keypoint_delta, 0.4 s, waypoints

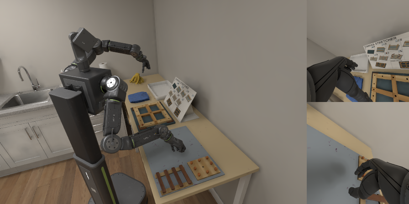R 90 778 751, -1 100 1, 100 1 -7, 35, tips 13 16 104, 20 63 105, 6 63 105, -9 34 55, -18 33 49. L -95 405 1298, 0 100 0, -51 0 -86, 81, tips 13 10 103, 18 -89 104, 3 -90 105, -11 -90 102, -24 -88 86. Base. Camera 1682, -4 48 88, 100 8 0

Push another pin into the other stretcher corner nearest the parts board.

R599516365516500522488499471t500500500i500500500m500500500r500500499l501500499 L500500500501500500501500500 B500500500
